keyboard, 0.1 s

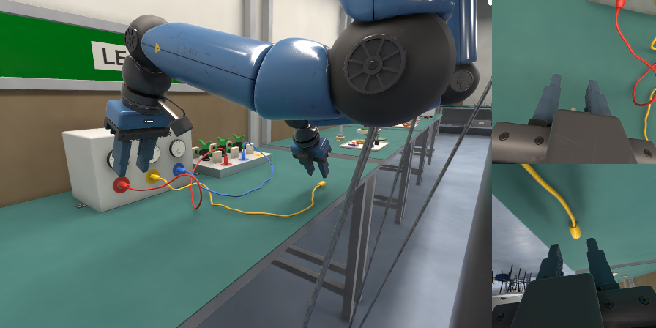R 214 215 757, 39 79 47, -77 1 64, 34. L -216 124 479, -35 90 25, 62 3 78, 34. Base. Camera 1078, 0 25 97, 100 1 0

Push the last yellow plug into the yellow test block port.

R> d2 f5 w3
